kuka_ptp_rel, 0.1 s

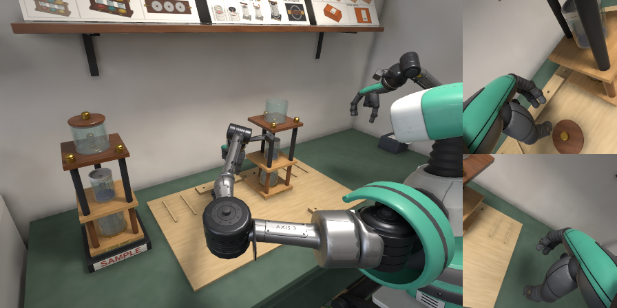R joints 129 68 -71 121 -92 105 -121, 436 -249 351, 0 0 -100, 98 -17 0, 64, tips 15 7 125, 24 86 125, 7 87 125, -10 40 66, -22 39 59. L joints 97 57 -74 101 76 -63 20, 609 192 167, 5 -3 -100, -90 42 -6, 31, tips 15 -24 124, 23 -70 125, 6 -70 125, -10 -40 66, -22 -39 60. Torso joints 169. Base. Camera -79 665 660, 74 -48 -46, -54 -84 2

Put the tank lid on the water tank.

R: PTP_REL {A1 -0.11, A2 0.07, A3 -0.07, A4 0.09, A5 -0.06, A6 -0.11, A7 0.02}
R: GRIP(63.6)
L: PTP_REL {A1 -1.33, A2 1.44, A3 -2.04, A4 0.42, A5 -0.71, A6 3.23, A7 -0.34}
L: GRIP(31.7)
